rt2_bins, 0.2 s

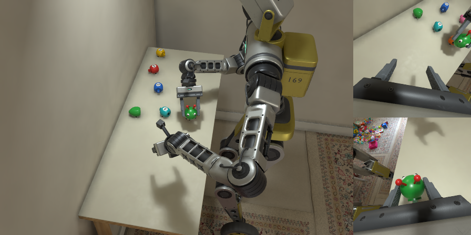R 298 2 829, -19 68 -71, 96 27 0, 55. L 366 240 877, 35 -51 -79, -82 -57 0, 78. Base. Camera 180 1029 1898, 12 -68 -73, -98 -18 0

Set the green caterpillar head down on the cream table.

0 116 168 124 128 127 134 158 128 128 128 128 128 128 74 128 128 128
